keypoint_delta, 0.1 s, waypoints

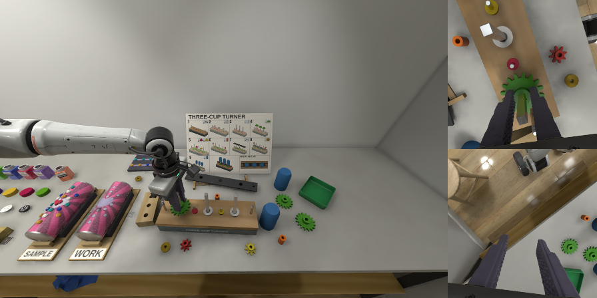R 378 243 50, 0 100 0, -68 0 73, 45. L -153 466 291, 0 100 0, -24 0 -97, 24. Base. Head 10 38. Camera 571, 0 61 79, 100 0 0

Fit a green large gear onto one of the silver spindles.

R500500500501500499501500499 L500508500506500524494500477 B500500500 E499500
